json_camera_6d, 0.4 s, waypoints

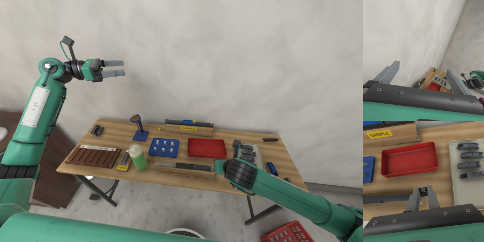R 188 194 612, 3 16 99, 100 2 -3, 19. L -240 -212 525, 94 -18 29, 34 61 -72, 110. Base. Camera 679, 0 -72 -70
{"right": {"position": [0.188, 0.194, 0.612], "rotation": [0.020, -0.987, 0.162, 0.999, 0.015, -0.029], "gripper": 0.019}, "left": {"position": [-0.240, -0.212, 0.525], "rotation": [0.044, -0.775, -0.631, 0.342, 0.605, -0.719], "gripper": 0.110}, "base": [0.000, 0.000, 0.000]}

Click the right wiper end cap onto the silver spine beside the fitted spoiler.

{"right": {"position": [0.174, 0.240, 0.600], "rotation": [0.089, -0.982, 0.169, 0.993, 0.075, -0.090], "gripper": 0.000}, "left": {"position": [-0.240, -0.212, 0.525], "rotation": [0.044, -0.774, -0.632, 0.342, 0.606, -0.718], "gripper": 0.110}, "base": [0.000, 0.000, -0.001]}
